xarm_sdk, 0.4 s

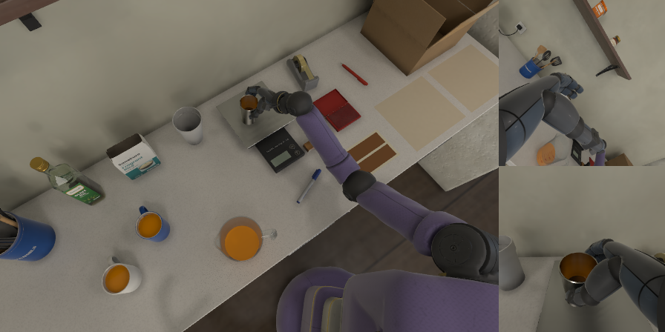R 556 -648 114, 56 23 -80, 39 -92 1, 49, tips 17 9 106, 26 73 107, 7 73 107. L 509 106 463, -24 -97 11, -96 25 10, 83, tips 17 11 104, 26 -92 107, 7 -92 107. Camera 452 -127 949, 8 -35 -93, -98 -19 -1
right.set_servo_cartesian([555.6, -648.2, 114.5, 179.4, -36.8, 23.0])
right.set_gripper_position(504)
right.move_thumb(17.1, 8.6, 105.8)
right.move_index(26.3, 73.2, 106.8)
right.move_middle(7.2, 73.2, 106.8)
left.set_servo_cartesian([509.2, 105.7, 462.7, 42.1, -81.8, 33.8])
left.set_gripper_position(850)
left.move_thumb(16.8, 10.8, 104.2)
left.move_index(26.3, -91.7, 106.6)
left.move_middle(7.2, -91.7, 106.6)

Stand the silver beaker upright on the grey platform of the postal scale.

right.set_servo_cartesian([555.3, -648.9, 113.9, 179.5, -36.8, 23.0])
right.set_gripper_position(685)
right.move_thumb(16.8, -3.9, 105.9)
right.move_index(26.3, 84.4, 106.9)
right.move_middle(7.2, 84.4, 106.9)
left.set_servo_cartesian([509.2, 105.7, 462.7, 41.7, -81.9, 34.2])
